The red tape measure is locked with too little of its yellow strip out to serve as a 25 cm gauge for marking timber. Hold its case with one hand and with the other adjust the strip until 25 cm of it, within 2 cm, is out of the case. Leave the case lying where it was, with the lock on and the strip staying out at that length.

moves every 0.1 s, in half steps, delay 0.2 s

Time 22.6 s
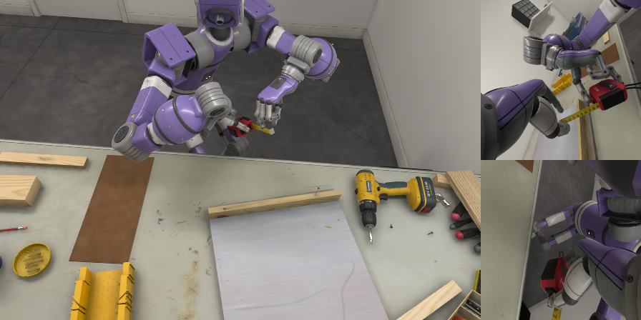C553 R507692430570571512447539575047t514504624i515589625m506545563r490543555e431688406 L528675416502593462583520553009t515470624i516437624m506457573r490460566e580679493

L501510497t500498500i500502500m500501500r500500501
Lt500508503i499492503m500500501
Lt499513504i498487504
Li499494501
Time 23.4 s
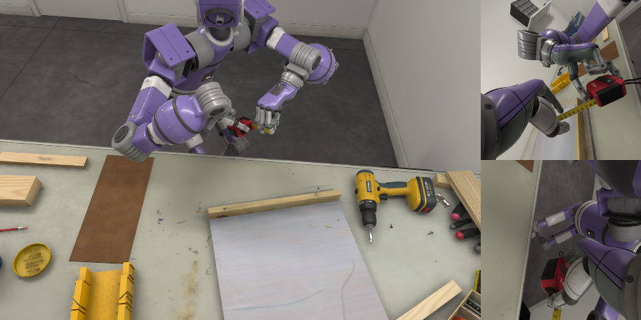C553 R507692430570571512447539575047t514504624i515589625m506545563r490543555e431688406 L528679415502593462583520553009t515470624i515436626m506456574r490460566e580682493

Lt500495500i501507500
Lt500496500i501507500
Lt500495500i501507499
Lt500495500i500502499
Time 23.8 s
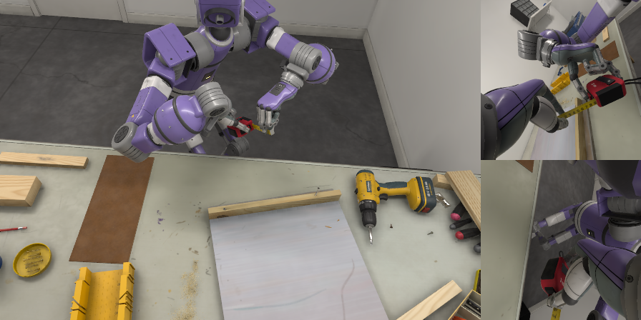C553 R507692430570571512447539575047t515504624i515589625m506545563r490543555e431688406 L528679415502593462583520553000t515463625i516443626m506456574r490460566e580682493

Lt500498499i501506498
Lt501490496i502515495m500500498r500500498
Lt502481491i505525489m500500497r500500497
Lt503475487i506529485m500500497r500500497
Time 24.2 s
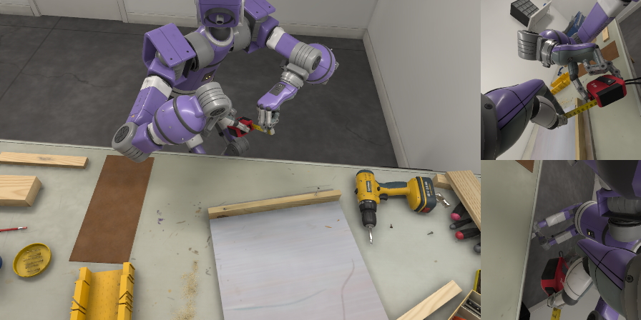C553 R507692430570571512447539575047t514504624i515589625m506545563r490543555e431688406 L528679415502593462583520553000t515459624i516446626m506456574r490460566e580682493

Lm500500497r500500497
R497498499499502498500 Lt503475488m500500497r500500497
R495500499504510495500 Lm500500497r500500497
R492502498509520492500 Lm500500497r500500497
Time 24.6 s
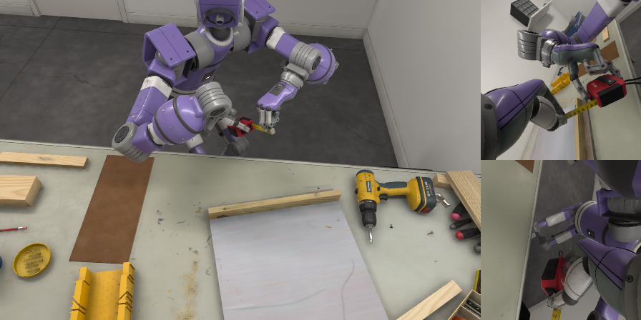C553 R507692430570571512447540575047t514504624i515589625m506545563r490543555e431688406 L528679415502593462583520553000t515458623i517448625m506456570r490460562e580682493

R489502497509524492500
R489502497508522493500t506542493 L502500499i506528485m500500497r500499497
R493502500506514494500 L505498497
R494500501t511542493 L509496492i506529485m500500497
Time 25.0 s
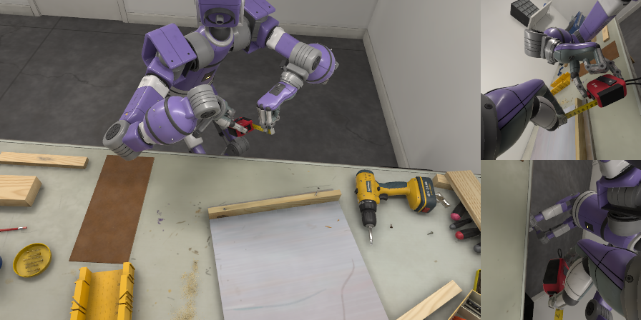C553 R506692429574567506459538583048t511504624i516589625m506545563r490543555e424688408 L528679415501593462583520553000t515457623i517448626m506456567r490460559e580682493

R492500502 L512490486m500499498r500499499
R493502504 L517486481
R492504507t513542492e479490508 L521482476
R491504508 L525480471t503477489m500500499r500499499
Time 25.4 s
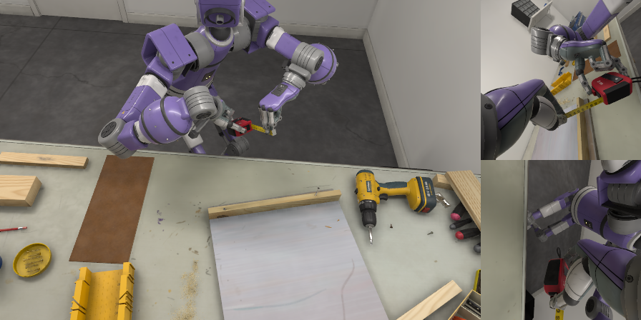C553 R505693430575566505462537585048t510504624i516589625m506545563r490543555e420688409 L530677412501593462583520552000t515457623i516447626m506455563r490458557e579681492

R489504509 L527478468
R487506510t513543492 L528478465
R488508512 L529476462
R490506511t514543492i501459492 L530474464
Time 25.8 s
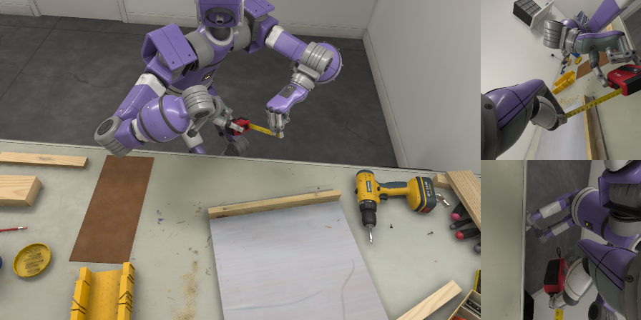C553 R504694432575566505461537584048t511504624i517589625m506545563r490543555e418687410 L535673406501593463583520552000t515457623i516448626m506455563r490457556e577677490

R489506509 L529476467
R491504508 L526478469
R492504507t506543492i503457491 L522480471
R492504507 L521482476499498498500
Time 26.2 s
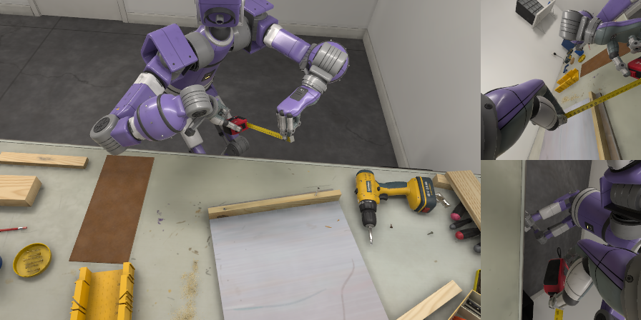C553 R502696434575566505461538584048t511504624i516589625m506545563r490543555e414687411 L540668398501593463583520552000t515457623i516448626m506455562r490457555e572670485

R494502506 L514488485
R498500504502502499500 L510492489
R504498502495490503500
R511496503491478508500
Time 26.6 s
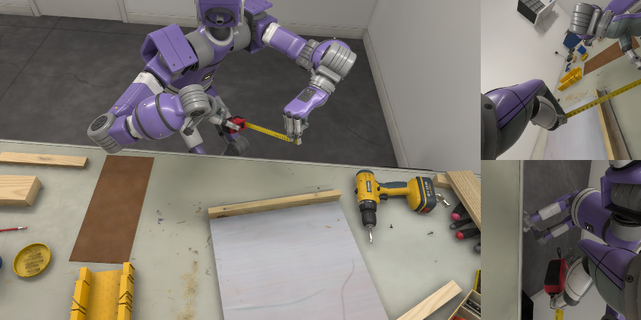C553 R501697436575566505461537584048t509504624i516589625m506545563r490543555e412686412 L543665394502593463583520553000t516458623i517448626m506455562r490457555e568665483

R515494505487472510500
R513496506487472510500
R507498503492482507500t502543492
Rt497543492
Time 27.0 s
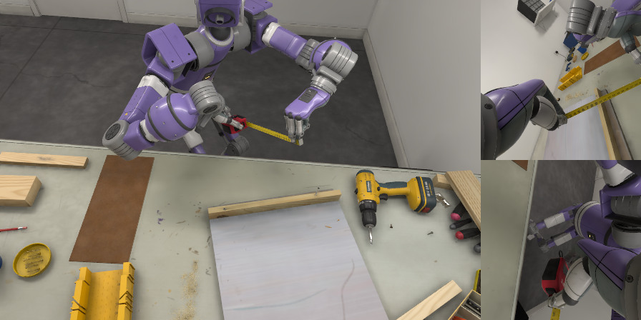C553 R503696437569571513445540573048t515504624i514589625m506545563r490543555e423689408 L544665393502593463582520553000t516458624i517449625m506455562r490457555e568664482

R497500499502504499500
R496502500505510497500t495543491
R497502499506508499500
R499500498503500501500t497543491i506457491
